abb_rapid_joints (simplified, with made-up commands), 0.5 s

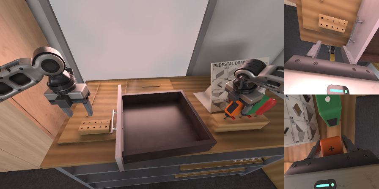R joints 78 75 -86 102 -118 91 -71, 423 -481 170, 7 -42 -91, -99 -16 0, 68. L joints 72 49 -66 111 82 -103 57, 414 202 210, 0 -1 -100, -4 -100 1, 66. Torso joints 479. Base. Camera 124 -8 539, 75 -8 -66, -10 -99 0
T_ROB_R: MoveAbsJ [78.2,75.1,-85.9,101.6,-118.3,91.0,-71.5], v10, fine, tool0;
T_ROB_R: g_MoveTo 67.8;
T_ROB_L: MoveAbsJ [71.5,48.5,-65.9,111.0,82.2,-103.3,56.8], v10, fine, tool0;
T_ROB_L: g_MoveTo 65.8;
Set_torso [478.7];
Set_base [0.0,0.0,0.0];

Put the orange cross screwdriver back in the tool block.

T_ROB_R: MoveAbsJ [83.7,72.6,-81.5,105.5,-114.5,102.2,-69.7], v150, fine, tool0;
